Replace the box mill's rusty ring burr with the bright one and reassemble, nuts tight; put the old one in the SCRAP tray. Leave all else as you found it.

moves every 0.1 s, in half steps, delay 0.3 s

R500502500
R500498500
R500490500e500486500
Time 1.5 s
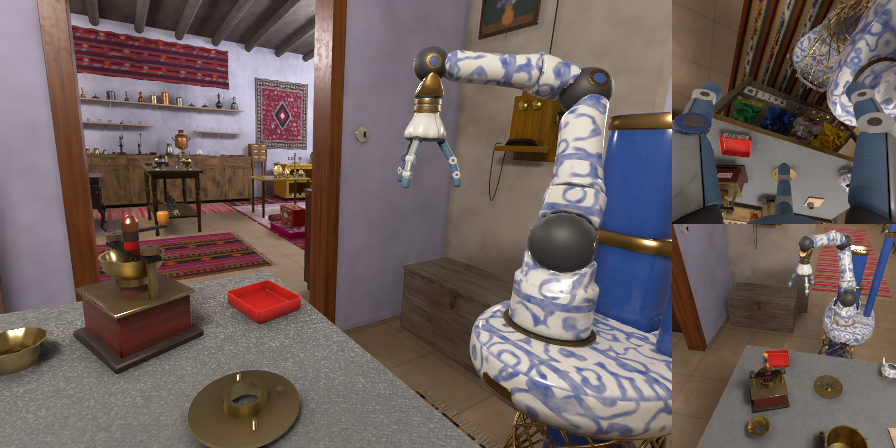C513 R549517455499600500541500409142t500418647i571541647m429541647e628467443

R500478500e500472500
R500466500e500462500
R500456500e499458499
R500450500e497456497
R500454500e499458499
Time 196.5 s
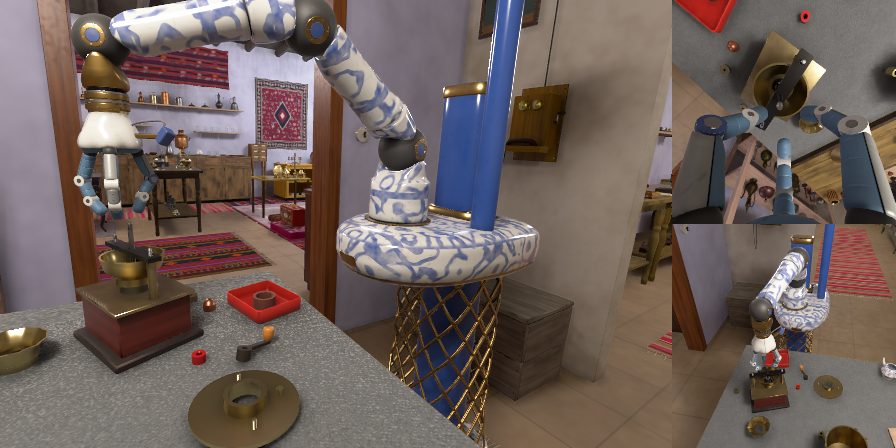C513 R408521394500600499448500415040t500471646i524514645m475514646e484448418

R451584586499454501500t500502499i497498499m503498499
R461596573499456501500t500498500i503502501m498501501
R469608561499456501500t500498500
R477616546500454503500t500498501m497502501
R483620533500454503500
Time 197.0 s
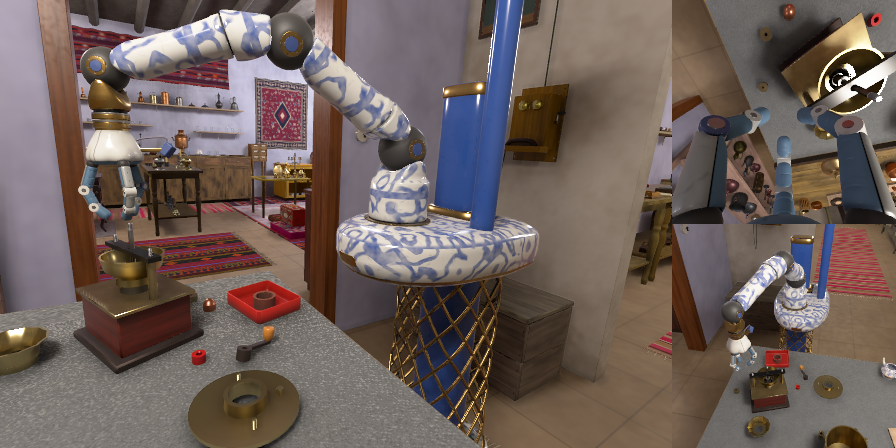C513 R395537417501600500487500401035t500474646i522513645m478513645e472455429

R490618520499456501500e471556506
R495610512499460501500e475554504
R499580504500472503500e483538504
R500548503500486503500e491522498
R500526500e496510499
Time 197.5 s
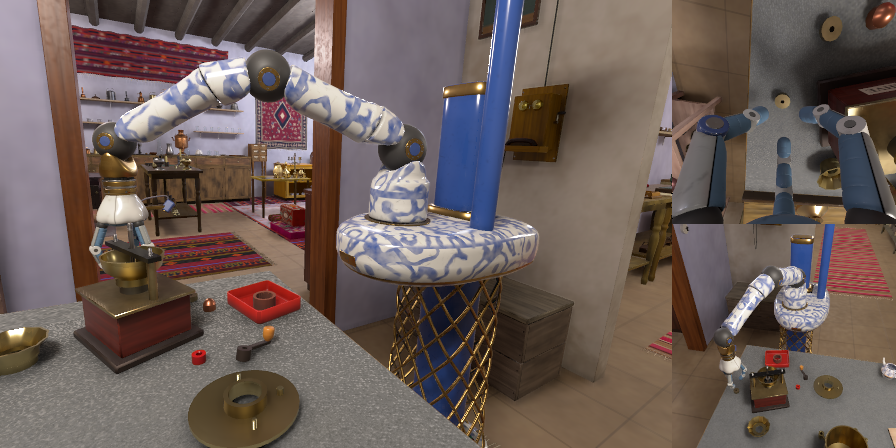C513 R390568425501600500529499404041t500471647i524514646m475514646e462470433

R501514499
hold
R500502500
hold
R500502500
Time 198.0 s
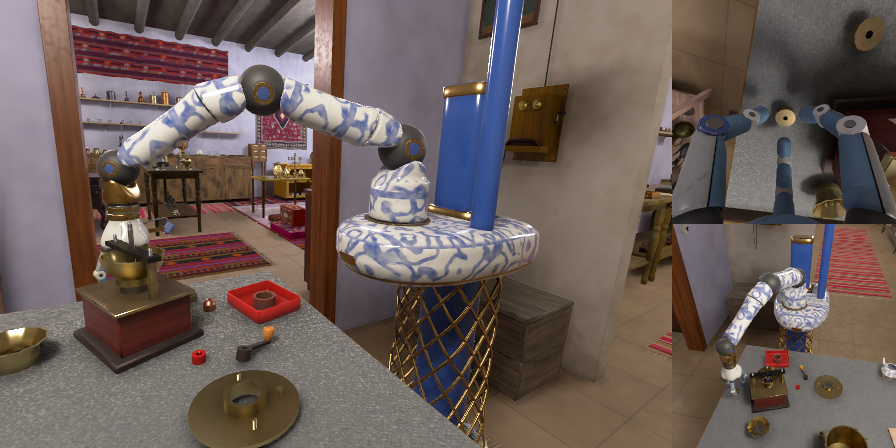C513 R390575426500600500535500406041t500471647i524514646m475514646e461474433

hold
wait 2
R501512499
R501522496t500503500i498499500m502499500
R501526496t500505500i496498500m504498500
R501524499t500505500m504498500
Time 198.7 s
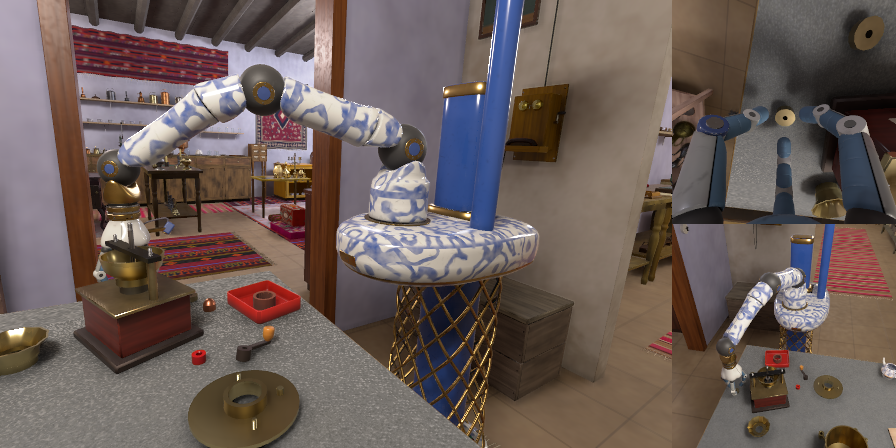C513 R390575426500600500535500406041t500471647i524514646m475514646e461474433

Rt500505500i496498500m504498500
R500506500t500505500i496498500m504498500
Rt500505500i496497500m504498500
Rt500505500i496497500m504497500
Rt500505500i496497500m504497500
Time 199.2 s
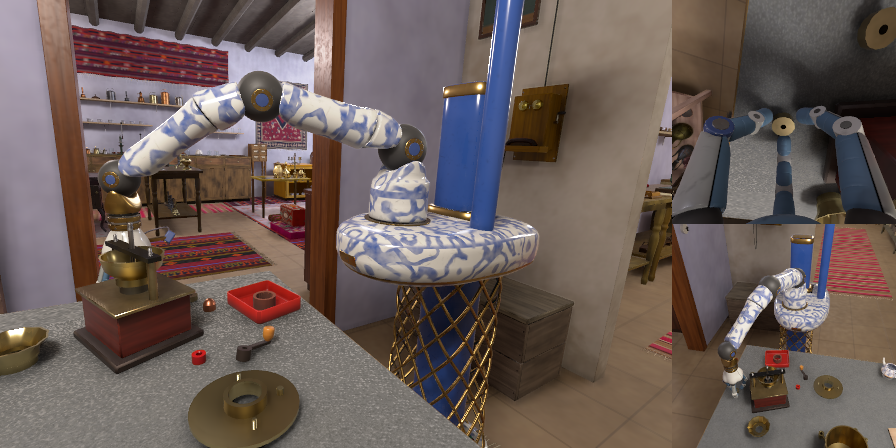C513 R391580425500600500535500406030t500478647i520512646m480512646e460477433

Rt500501499i499499499m501499499
Rt500507496i492495495m509495495
Rt500513493i484491491m516490491
R500500500t500517492i481489489m520488489
R499494501t500516492
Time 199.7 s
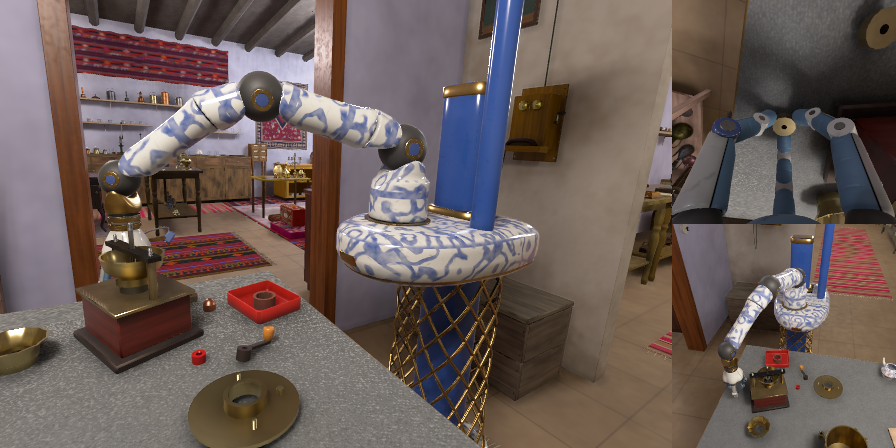C513 R391580425500600500535500406022t500482647i517510646m483510646e460477433

R500482500500496500500
R500450500500478500500m518488489
R501418499500456500500
R501396496499438501500
R502382491499426501500
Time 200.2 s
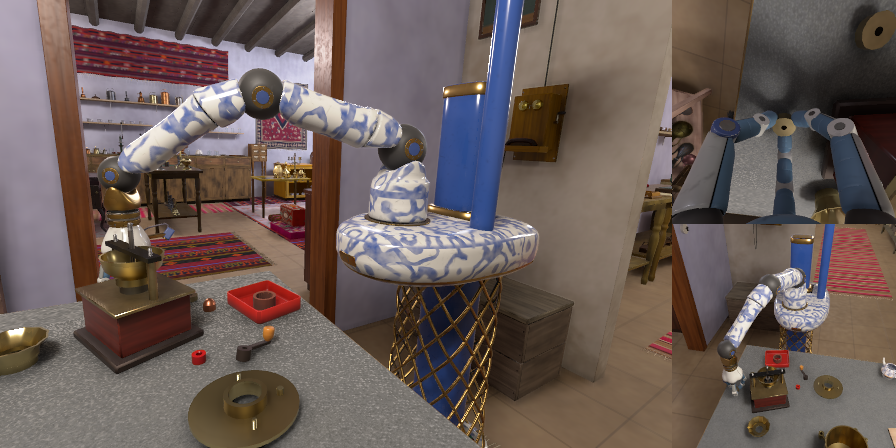C513 R391574425500600500541500409020t500483646i515510646m484510646e461473433

R506380484499422499500
R510384474499422499500e526452505
R516392455500422500500
R524408435500422500500
R529440418500422500500
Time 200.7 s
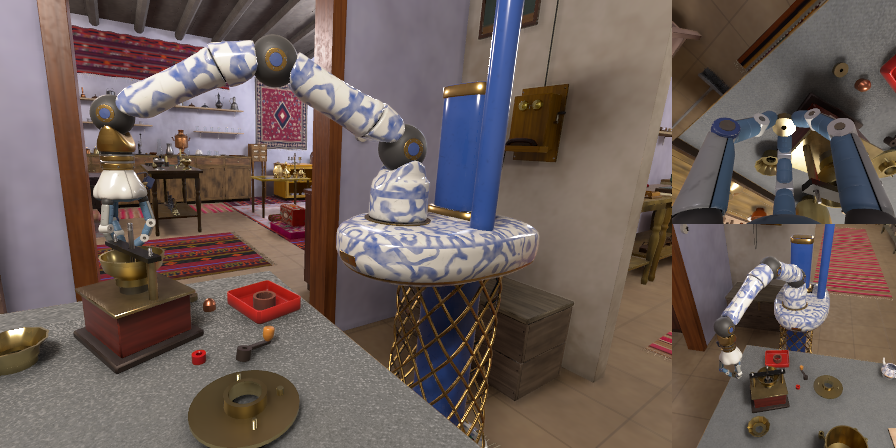C513 R392543421500600499589500454020t500483646i515510646m484510646e468457437

R530472417500428500500
R521500441499452499500
R510518474499478499500
R503520494i483488490
R501512499
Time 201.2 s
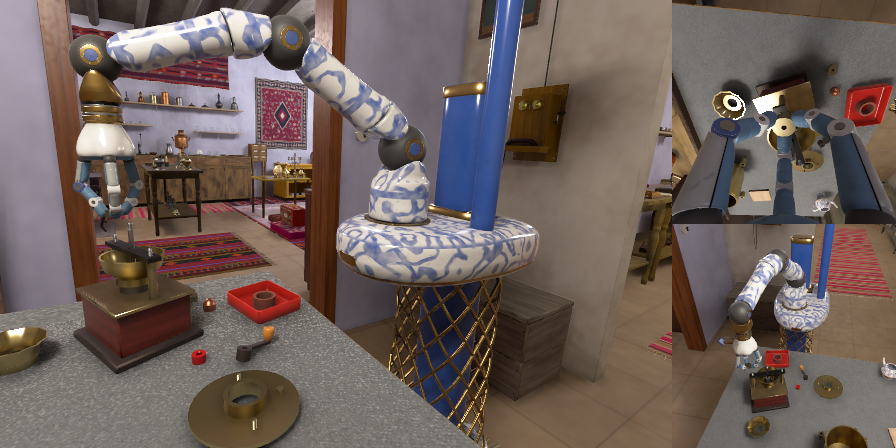C513 R399529403500600500599500517020t500483646i515510646m484510646e472452432

R500506500
R500504500499500501500
R500502500
hold
Rm517487489
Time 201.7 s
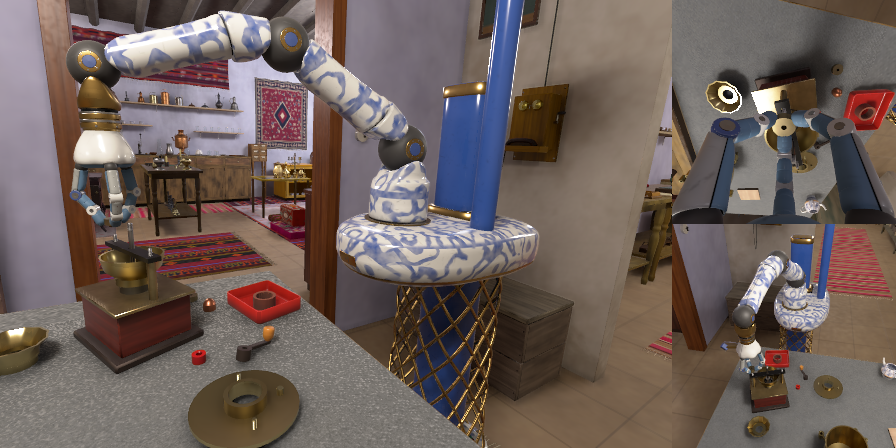C513 R399532402500600500598500520020t500483646i516509646m484510646e472453432

hold
hold
R499508501
R497516503
R499520501
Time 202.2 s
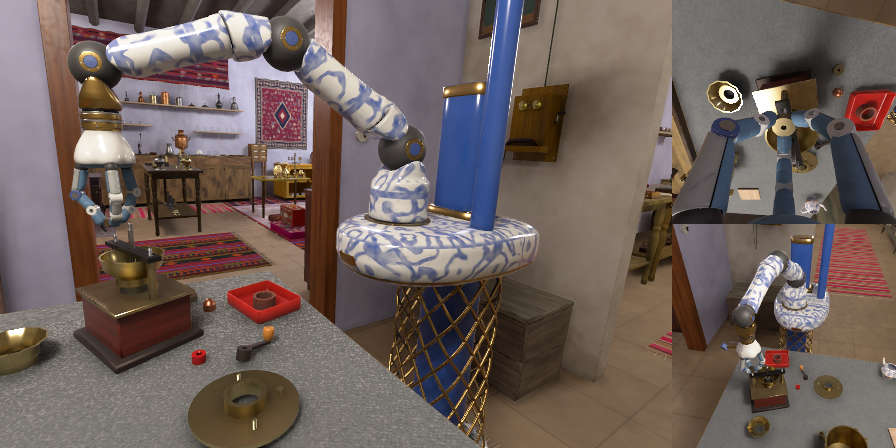C513 R399532402500600500598500520020t500483646i516509646m484509646e472452432

R500520500
R500522500
R500520500
R501518501
R500516500501500499500m516488491
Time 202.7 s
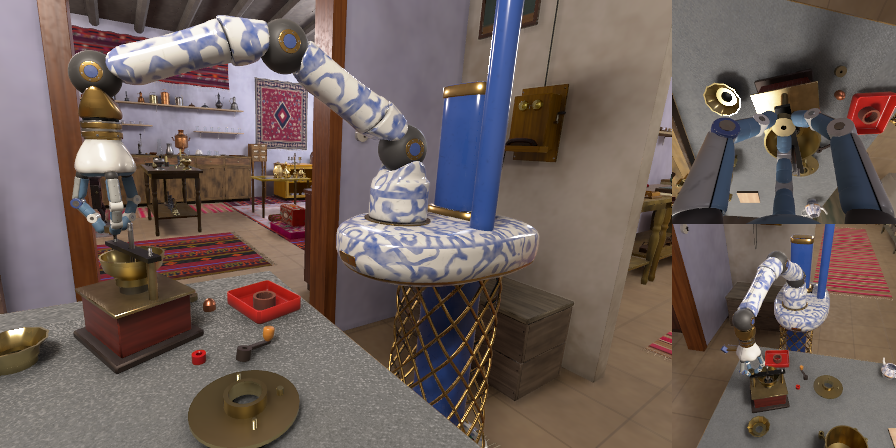C513 R399536402500600500598500520020t500483646i516509645m484509645e471454432

hold
hold
R500504500i483490491m514488492
R500496500
R500490500
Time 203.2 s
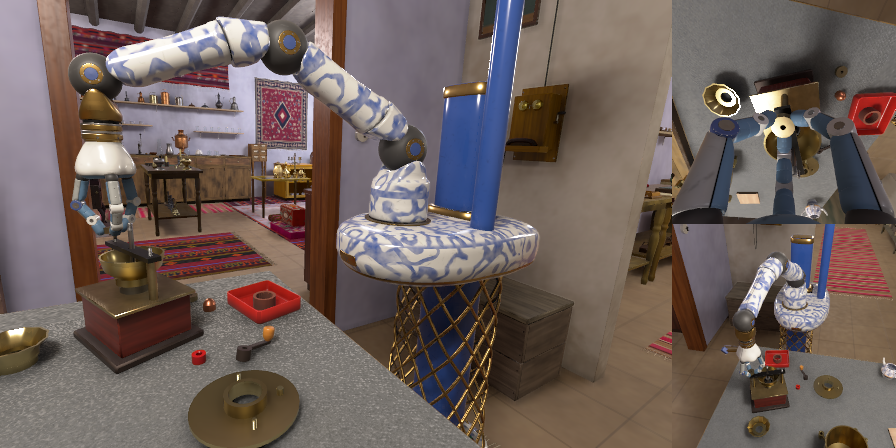C513 R399536402500600500598500520020t500482646i516508645m485509645e471454432

R501484501
R501486501t500518491m516488490
R500494500
hold
R500500500
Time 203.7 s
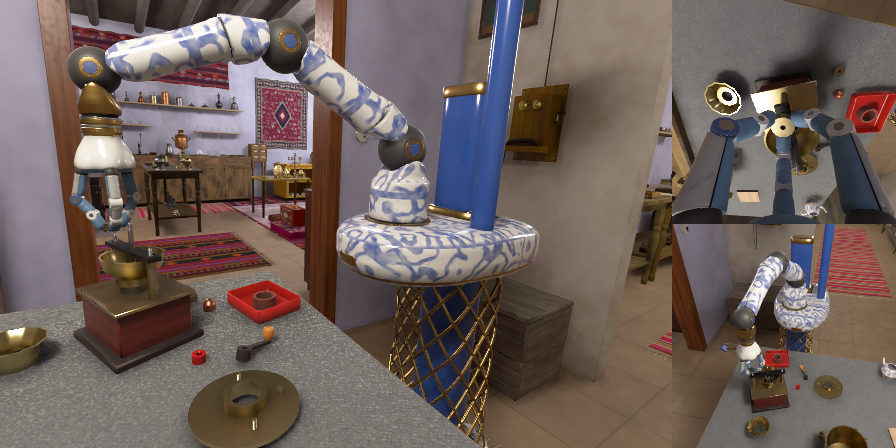C513 R399533402500600500598500520020t500482646i515509645m484509646e472453432

Rt500517492i485488491
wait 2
R500506500
R501510501
R503516500
R503520500
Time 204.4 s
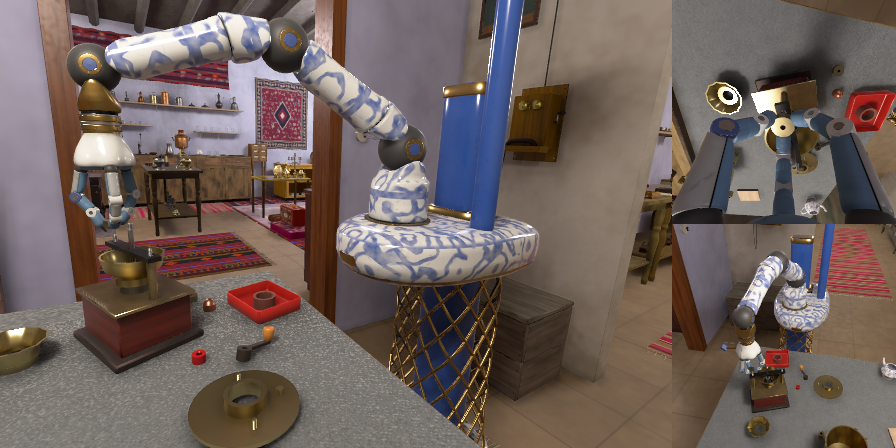C513 R399533402500600500598500520020t500482646i515508645m484509646e472453432

R500522500
R500520500
R499516501
hold
Rt500516491m517486489
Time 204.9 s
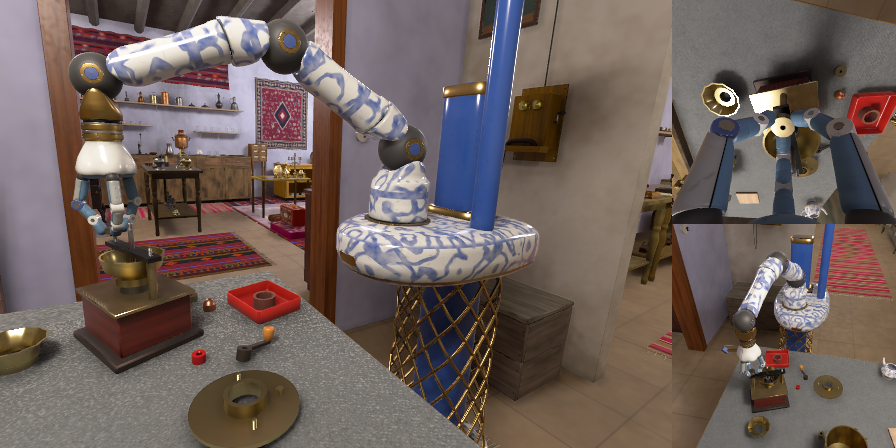C513 R399537402500600500598500520020t500482646i515508645m484509645e471454432

hold
R499504501500508500500
R499504501500548500500
R499504501501590499500
R500504503501608499500e509500476
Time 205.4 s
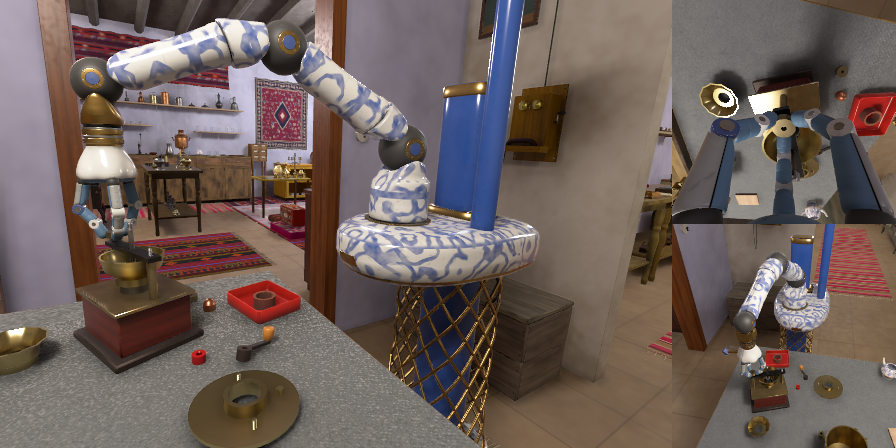C513 R399538402500600500598500518020t500483646i515509646m483510646e471454432

R500504503501612499500
R500504503503614500500
R499504501503614497500
R499504501503612497500
R500504503501612499500
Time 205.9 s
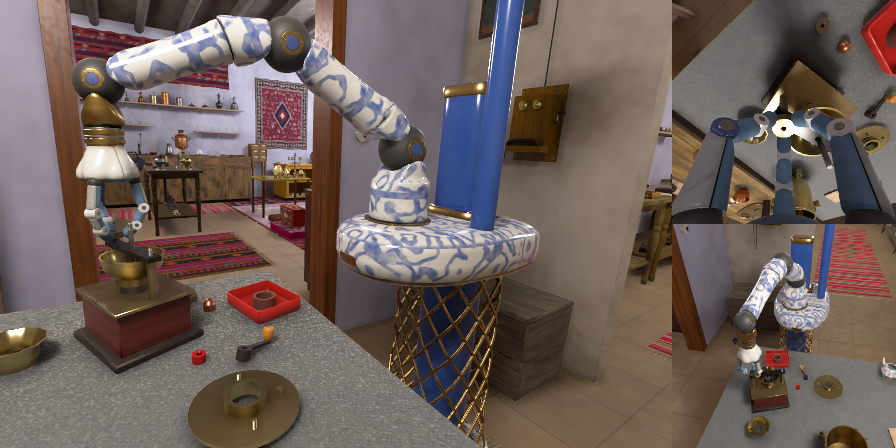C513 R400538402500600500572500430020t500483645i515509646m483510646e474454427

R500504503503614500500
R499504501504614498500
R499504501503614497500e507512474
R499504501501614499500
R501504501503614500500
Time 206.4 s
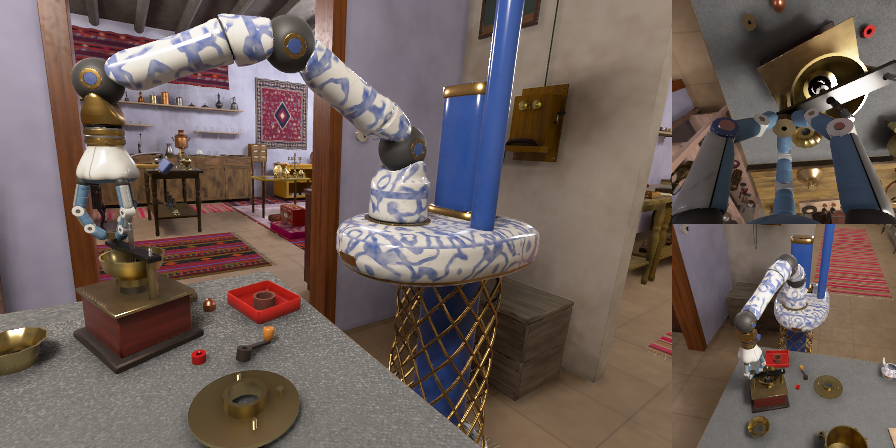C513 R400538402500600500475500403020t500483645i516509646m484510646e475455422

R501504501503612500500
R499504501501612499500
R499504501501614499500
R499504501501614499500
R500504500501614499500e506514478
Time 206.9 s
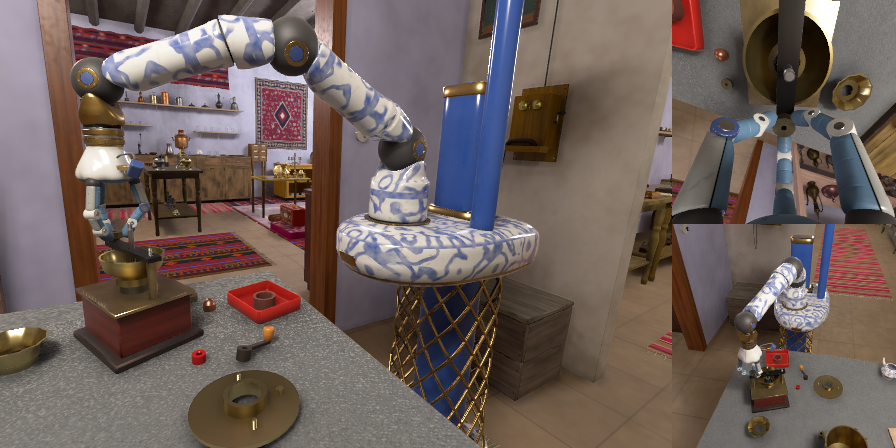C513 R400538401500600500403500474020t500483646i516508646m484510646e477458416

R500504500503614497500
R500504500503612497500t500517492i483489490m515485490
R499504501501614499500
R499504501503614500500
R499504501503612500500e505518480
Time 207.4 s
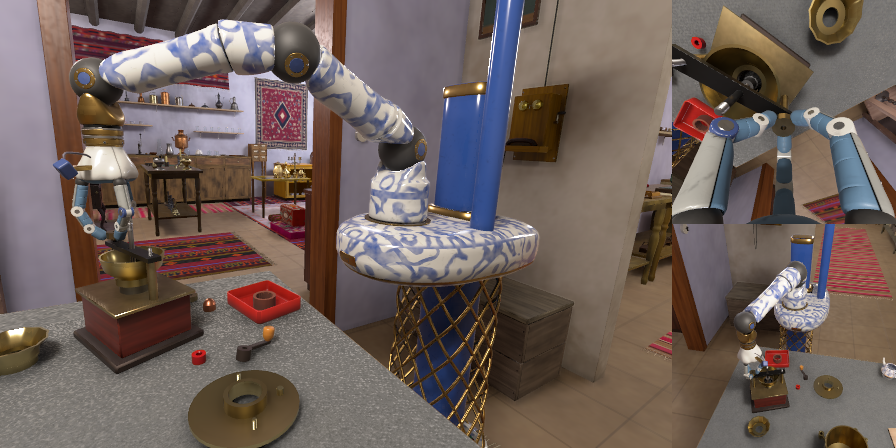C513 R400538401501600500430501572020t500482646i516508645m484509646e478461412

R499504501501612499500
R500504500501612499500i486489491m517487489
R499504501501612499500
R499504501503612497500
R499504501503610497500
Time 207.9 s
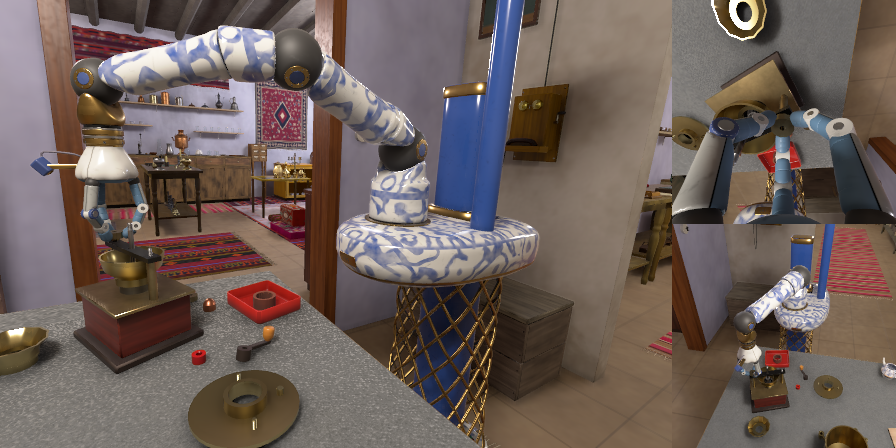C513 R400538402500600499529501596020t500482646i515508645m483508646e480465408

R499504501503612500500e502518483
R499504501503606500500t500513494i489491494m514490492
R499504501501566499500t500504498i496497498m505496497
R497504503500526500500t500499500i500499500m499500500
Rt500498500i501500500
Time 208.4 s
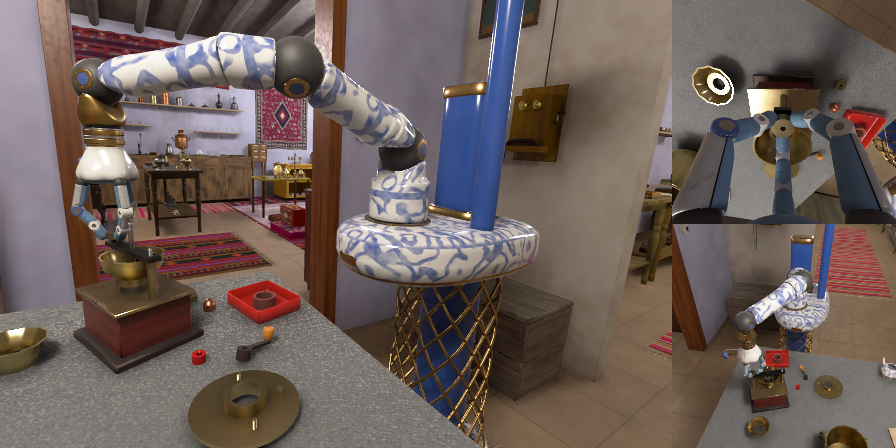C513 R400538402500600500597500524020t500482646i515509645m483509646e480469404

Rt500498500i502500500m499500500
Rt500497500i502501500m499500500
Rt500495500i504502500m497501499
Rt500495500i504503500m497502499
Ri504502501
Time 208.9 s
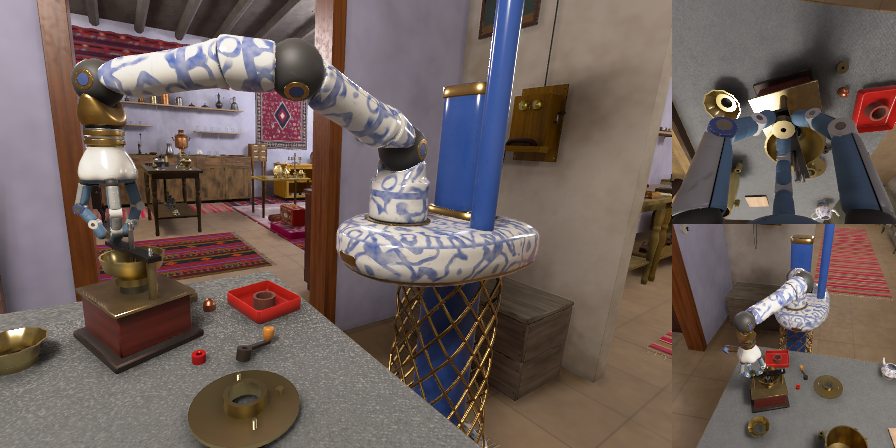C513 R399538402500600500599500512026t500479646i517510646m480511647e480469404

R501500499500482500500i503502501
R500498497500440500500m500500501
R499496499500404500500
R500498500497390500500
R501500499497388500500m501500500e500488508
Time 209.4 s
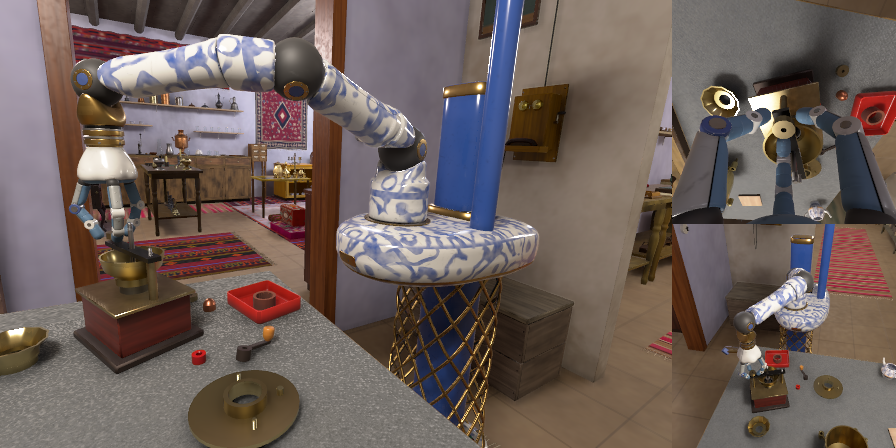C513 R399538402500600500595500532036t500475646i522513647m477513646e480468405

R500502500499388501500
R500502500499386501500
R500502500497386500500
R500502500497388500500
R500500500497388503500
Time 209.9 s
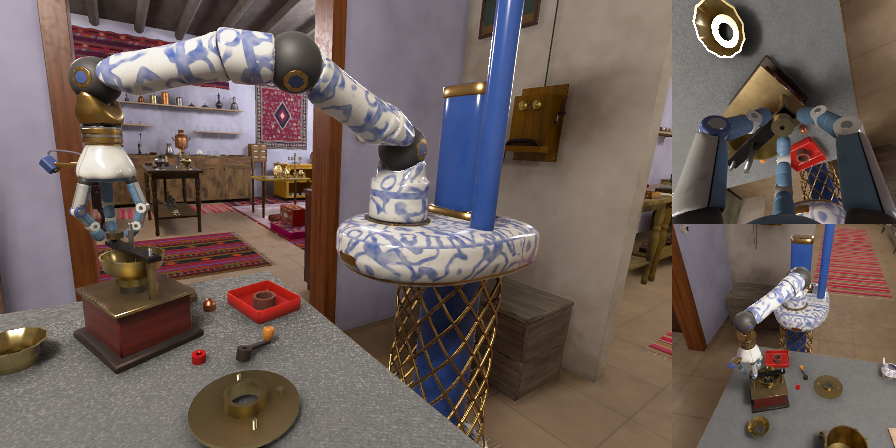C513 R399537402500600500518500598036t500475646i522513647m477513647e479465408

R501500501497388503500e500486508
R501502501499388501500
R500504500500388500500
R500502500497388500500
R500500500497388500500
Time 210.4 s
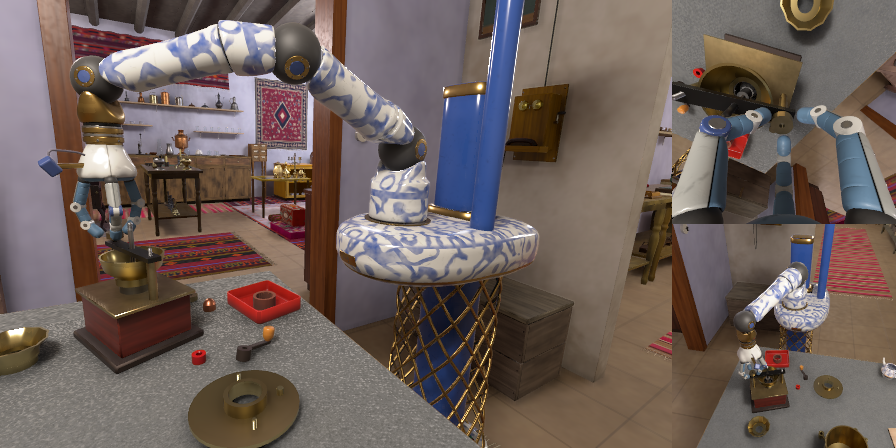C513 R399537402500600500424500564036t500475646i522513647m477513647e479461412

R500500500499388501500
R500502500499386501500
R500502500497388500500
R500502500497388500500e495494514
R500502500499388501500
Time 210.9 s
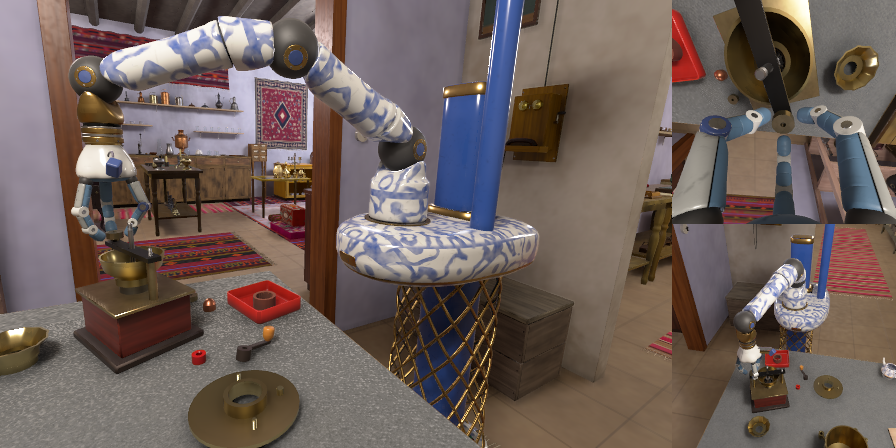C513 R399537402500600500407500464036t500475646i522513647m477513647e477458417

R500502500499388501500
R500502500499388501500
R500502500499388501500
R501502501499388501500
R501500501497388500500
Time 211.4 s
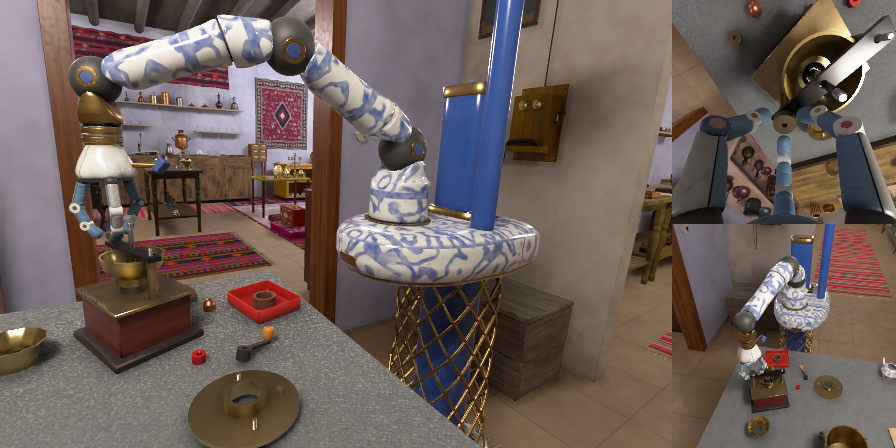C513 R399538402500600500485500401036t500475646i522513647m477513647e475456422

R500500500497386500500
R500502500499388501500e495498514
R500502500499390501500
R500502500499388501500t500503501i496498500m504498500
R499502501496388502500t500504501m505497500
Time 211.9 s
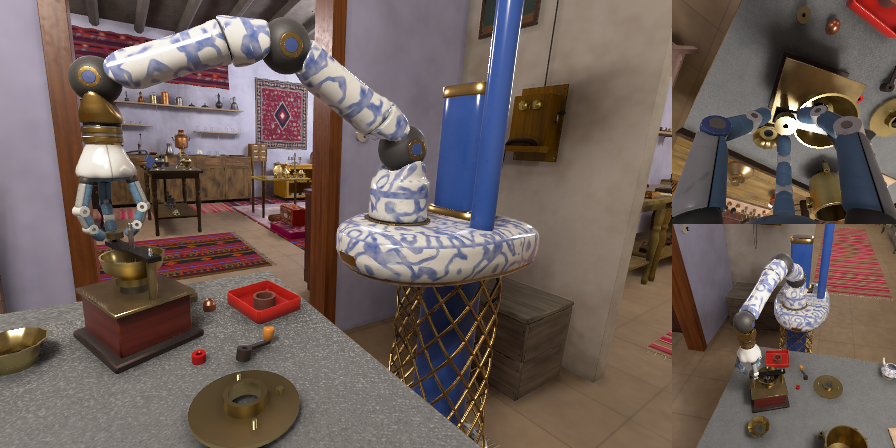C513 R399538402500600500579500439036t500475646i522513647m477513647e473455427

R500502500497404500500t500504500i495497500m505497500
R500502500500448500500t500506500i495497500m502499500
R500502500t500505500i495497500m501500499
Rt500505500i499499500m500500499
Rt500505499
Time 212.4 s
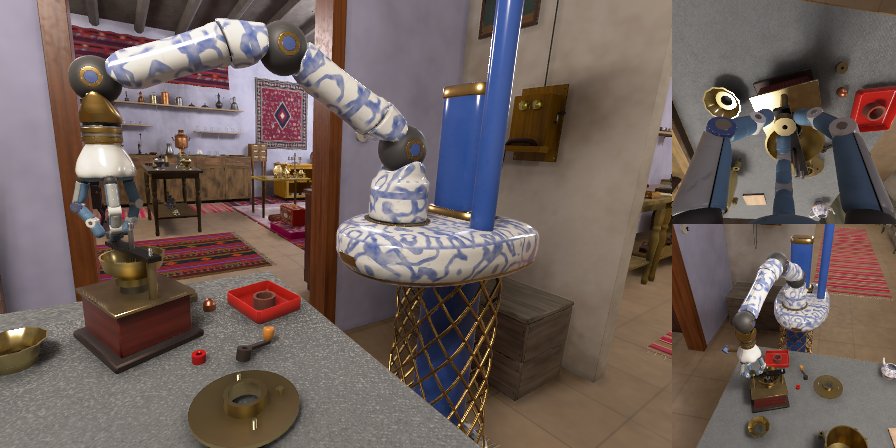C513 R399538402500600500598500520026t500480647i517510647m481511647e471455432

R500502500499502501500t500505498i493496497m507496498
R500502500500508500500t500509495i485491492m515492493
R501502501500528500500t500511495i483490491m517491492
R501502501501566499500i484492491e509496484
R503502500501598499500t500510495i484493492m515491493
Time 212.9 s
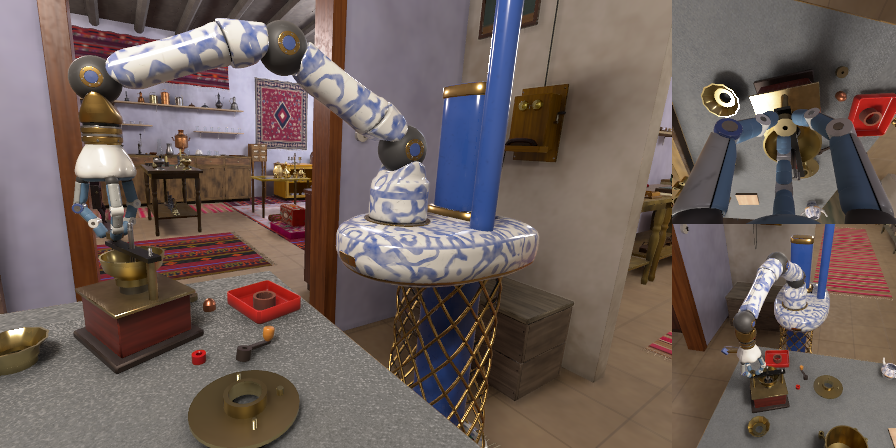C513 R399538402500600500598500519021t500484646i516508647m482511647e471454432

R503502500501610499500t500512494i482493490m516489491
R503502500501610499500t500513493i479492489m518488490
R503502500503612500500t500515492i478491487m520487488
R501502499503612500500
R501502499501612499500
